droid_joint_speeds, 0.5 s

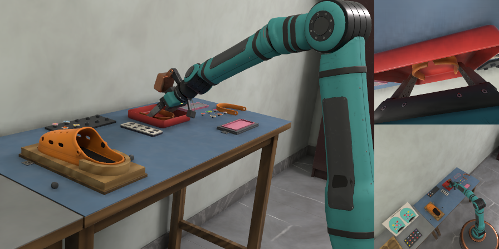R joints 9 13 106 37 22 -49, 887 -78 23, 69 12 -71, -17 99 0, 100. Base. Camera -261 946 442, 67 -69 -28, -69 -72 9

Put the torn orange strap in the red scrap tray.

[0.00, 0.00, 0.00, -0.01, 0.00, 0.01, 0.00, 0.000, 0.000, 0.000]
